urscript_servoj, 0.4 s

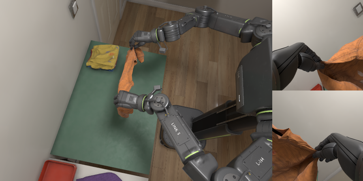R joints 59 38 -56 107 23 -70 60, 629 -120 465, 40 13 -91, 92 0 40, 0, tips 12 37 105, 18 45 106, 4 43 107, -10 38 103, -23 40 92. L joints 114 43 -124 108 31 -48 94, 632 159 484, 43 -5 -90, -90 8 -43, 0, tips 15 -31 106, 17 -42 106, 4 -37 104, -11 -38 102, -23 -40 92. Torso joints 936. Base. Camera 565 366 1155, 1 -36 -93, -98 -19 7
servoj([1.0342, 0.6562, -0.9715, 1.8716, 0.3959, -1.2202, 1.0497]) # right
rq_move(255) # right
set_thumb([0.012, 0.037, 0.105]) # right
set_index([0.018, 0.045, 0.106]) # right
set_middle([0.004, 0.043, 0.107]) # right
set_ring([-0.010, 0.038, 0.103]) # right
set_little([-0.023, 0.040, 0.092]) # right
servoj([1.9960, 0.7590, -2.1590, 1.8901, 0.5452, -0.8295, 1.6452]) # left
rq_move(255) # left
set_thumb([0.015, -0.031, 0.106]) # left
set_index([0.017, -0.042, 0.106]) # left
set_middle([0.004, -0.037, 0.104]) # left
set_ring([-0.011, -0.038, 0.102]) # left
set_little([-0.023, -0.040, 0.092]) # left
set_torso([0.936])
set_base([0.000, 0.000, 0.0000])

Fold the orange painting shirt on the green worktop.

servoj([1.0771, 0.6657, -0.9783, 1.8761, 0.4258, -1.2236, 0.9712]) # right
set_thumb([0.016, 0.064, 0.093]) # right
set_index([0.016, 0.027, 0.098]) # right
set_middle([0.004, 0.033, 0.102]) # right
servoj([1.9892, 0.7863, -2.1560, 1.8814, 0.5539, -0.7749, 1.6361]) # left
set_thumb([0.016, -0.060, 0.093]) # left
set_index([0.016, -0.027, 0.098]) # left
set_middle([0.004, -0.034, 0.101]) # left
